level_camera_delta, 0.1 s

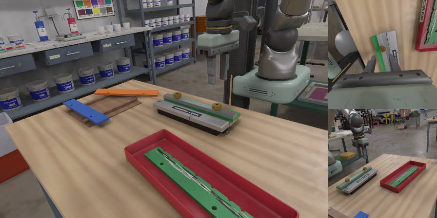R 134 195 564, 0 100 0, -80 0 -60, 38. Base. Camera 341, -4 44 90, 100 9 0

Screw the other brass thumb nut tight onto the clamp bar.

R500475499500500500500 B500500500
